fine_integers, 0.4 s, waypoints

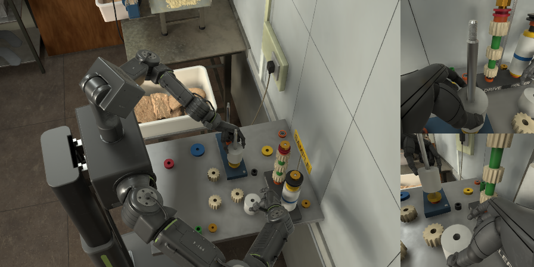R 455 -147 79, -41 48 -77, 76 65 0, 47, tips 13 -1 104, 13 79 105, 5 37 62, -8 34 55, -18 32 50. L 449 48 131, 0 -63 -77, -100 0 0, 31, tips 12 -9 104, 13 -69 105, 5 -38 52, -9 -36 47, -18 -35 43. Base. Camera 91 -784 1476, 16 57 -81, 95 -32 -4
45473,-14749,7891,-10508,-22627,-3731,4686,1284,-136,10428,1297,7926,10514,512,3695,6197,-838,3406,5525,-1801,3246,5024,44868,4815,13073,18250,-18231,6481,3132,1236,-939,10438,1250,-6858,10523,537,-3804,5225,-891,-3629,4720,-1837,-3460,4300,0,0,0

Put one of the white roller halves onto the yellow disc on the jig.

45479,-14762,7919,-10558,-22553,-3865,4685,1279,-124,10430,1302,7946,10512,513,3696,6207,-841,3415,5518,-1783,3243,5034,44759,4849,10219,18276,-18233,6491,1661,1362,-2528,10244,1429,-5272,10316,538,-3706,5302,-909,-3653,4710,-1803,-3461,4298,2,-3,0
